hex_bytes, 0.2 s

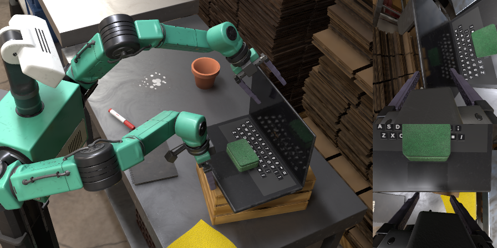R 91 1151 914, 24 97 8, 32 0 -95, 80. L 271 976 1092, 66 75 -12, -75 62 -24, 80. Camera 1328, 2 72 70, 100 -3 0

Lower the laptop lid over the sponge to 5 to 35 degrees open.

8DE7BC8418008008000007D074489D8257FF811000
